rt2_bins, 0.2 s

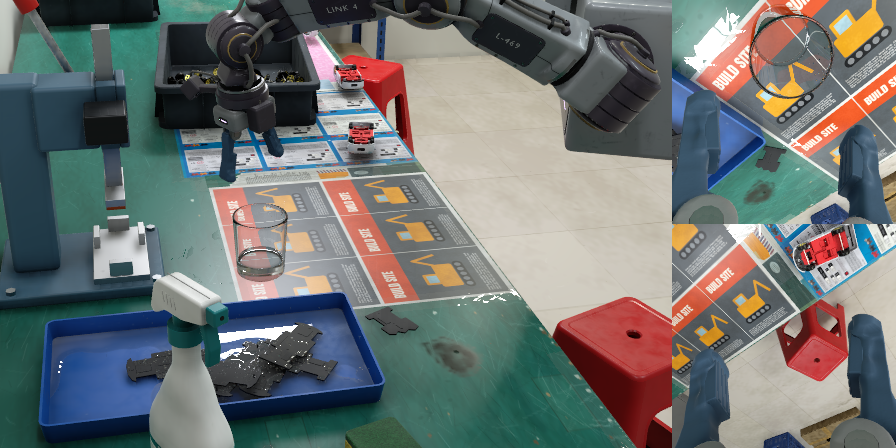R 447 -211 361, 0 0 -100, 0 -100 0, 72. L 502 227 188, -8 -13 -99, -57 -81 15, 72. Base. Camera 198 1383 713, 14 -88 -46, -98 -17 3

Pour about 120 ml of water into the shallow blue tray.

0 128 128 128 128 128 128 0 125 127 133 128 128 128 0 128 128 128
